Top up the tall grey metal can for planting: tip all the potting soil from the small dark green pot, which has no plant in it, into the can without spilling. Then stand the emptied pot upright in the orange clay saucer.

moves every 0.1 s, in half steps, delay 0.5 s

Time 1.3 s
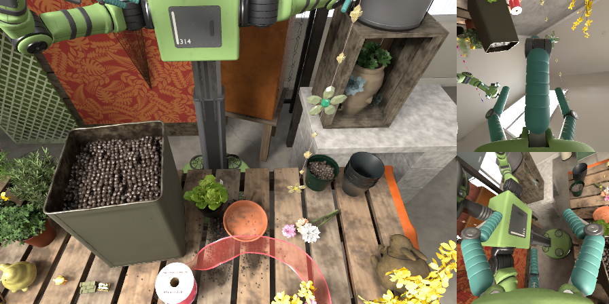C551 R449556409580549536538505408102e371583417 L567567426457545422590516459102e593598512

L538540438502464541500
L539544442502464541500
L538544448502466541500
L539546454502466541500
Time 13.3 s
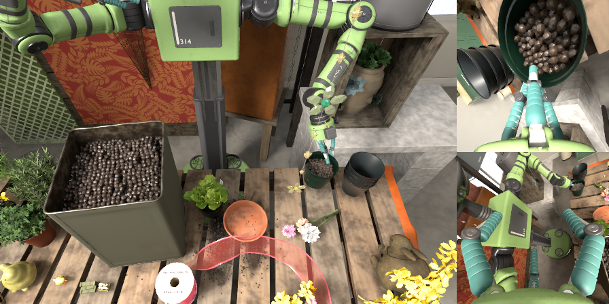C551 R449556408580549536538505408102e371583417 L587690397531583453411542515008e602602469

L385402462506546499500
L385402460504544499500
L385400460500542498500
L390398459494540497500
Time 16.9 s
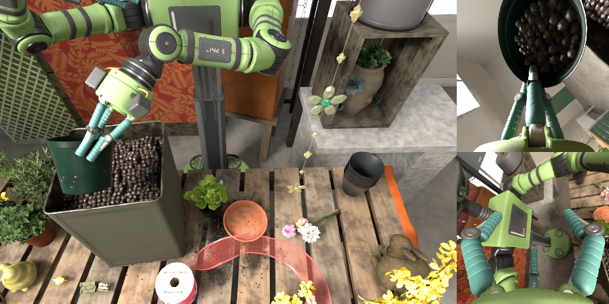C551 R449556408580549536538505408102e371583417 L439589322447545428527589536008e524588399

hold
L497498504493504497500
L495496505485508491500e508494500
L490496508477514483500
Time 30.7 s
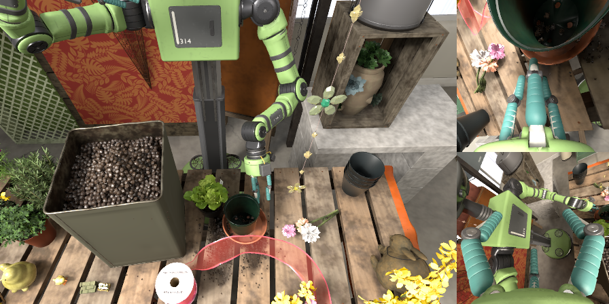C551 R449556409580549536538505408102e371583417 L526702363513582444402519505034e558660453

L502496513500496502500e509500508
L503488527499490504500e509502516
L503482537497484504500
L501482547497480504500
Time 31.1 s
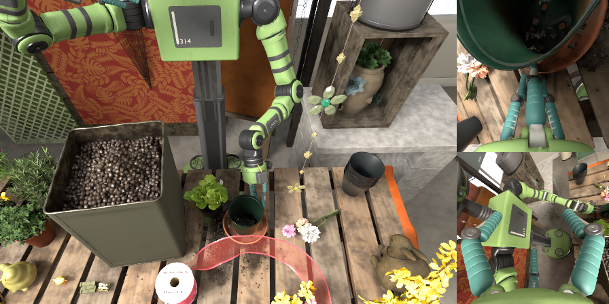C551 R449556409580549536538505408102e371583417 L524709362513582444402519505022e555661452

L501486551496476501500
L499498551498478500500
L499508547500480500500
L500514535502486500500
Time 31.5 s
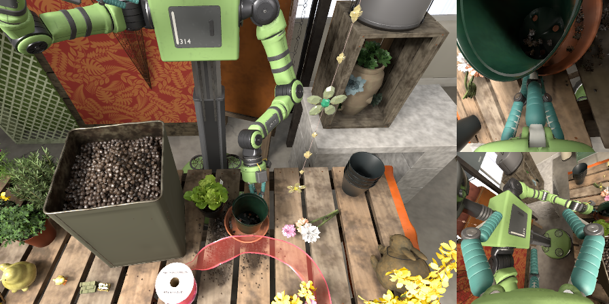C551 R449556409580548536538505408102e371583417 L523709362513581443402518504011e556661453

L500518522502490498500
L500514512
L499514506502498498519
L501510506
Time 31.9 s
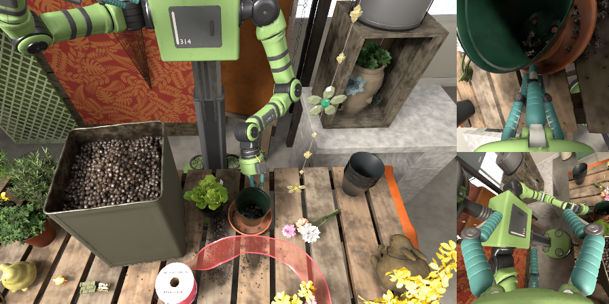C551 R449556408580548536538505408102e371583417 L524707369519581445402518493011e554663458

L501504504
hold
L502496502
hold
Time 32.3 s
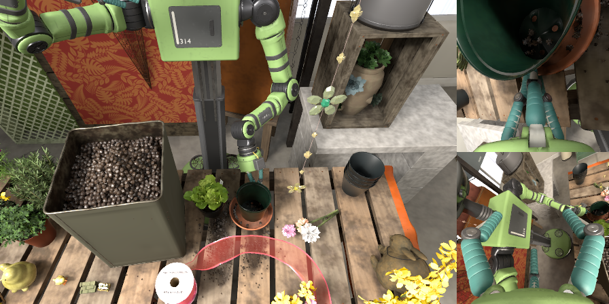C551 R449556409580549536538505408102e371583417 L524708374524581446403518484011e553664461

hold
hold
hold
hold
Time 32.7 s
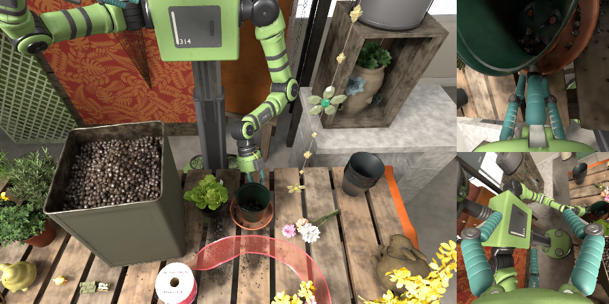C551 R449556409580548536538505408102e371583417 L524709375524582447403519484030e552664461

hold
hold
hold
hold
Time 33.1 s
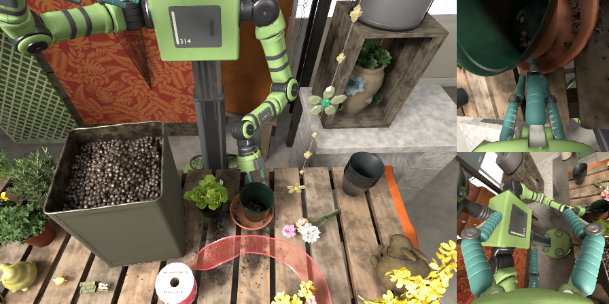C551 R449556409580548536538505408102e371583417 L524709375524582447403519484030e553664461

hold
hold
hold
hold
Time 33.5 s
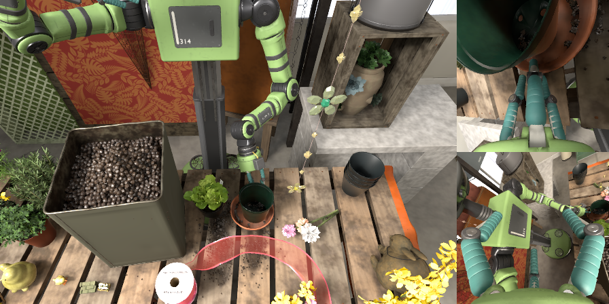C551 R449556409580549536538505408102e371583417 L524709375524582448403519484030e553664461

hold
hold
hold
hold
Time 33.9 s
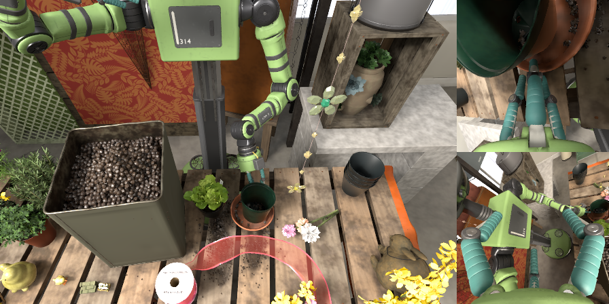C551 R449556409580549536538505408102e371583417 L524709375524582448403519484030e553664461

hold
hold
hold
hold
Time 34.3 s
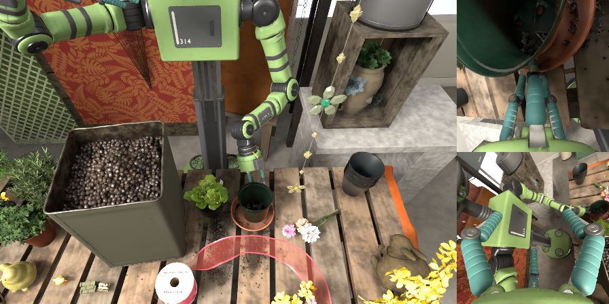C551 R449556409580549536538505408102e371583417 L524709375524582448403519484030e553664461

hold
hold
hold
hold
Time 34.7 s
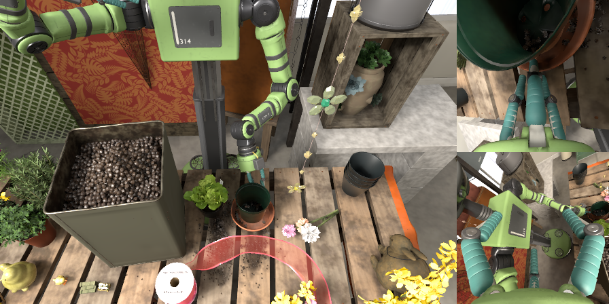C551 R449556409580549536538505408102e371583417 L524709375524582447403519484030e553664461

hold
hold
hold
hold
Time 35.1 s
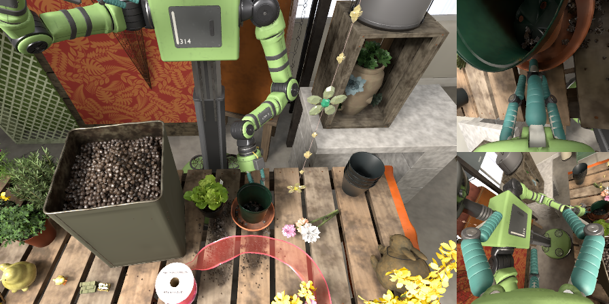C551 R449556409580549536538505408102e371583417 L524709375524582448403519484030e553664461

hold
hold
hold
hold
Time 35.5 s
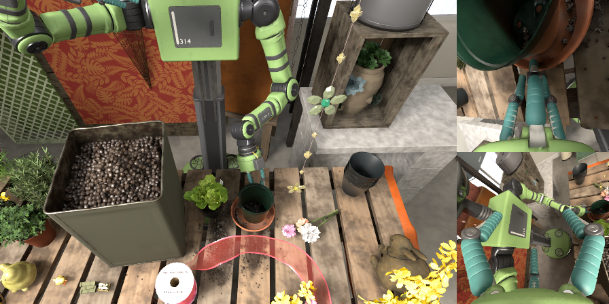C551 R449556409580549536538505408102e371583417 L524709375524582448403519484030e553664461

hold
hold
hold
hold
